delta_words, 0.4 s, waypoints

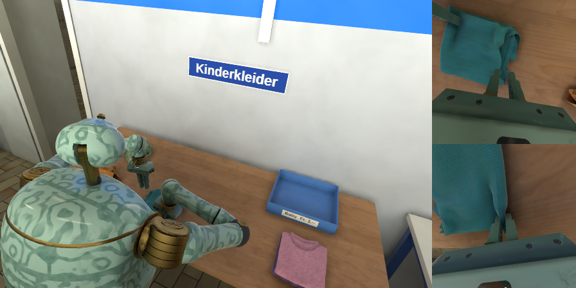R -169 845 749, -19 97 14, 87 23 -44, 9. L -288 779 898, 11 98 -18, -90 18 39, 19. Base. Camera 1665, 3 51 86, 100 -6 0

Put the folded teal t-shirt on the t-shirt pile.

R right 1 down 4 tipaway 0 close 3 L right 60 up 2 near 11 tipaway 4 cw 1 tipleft 6 open 22 B500500500
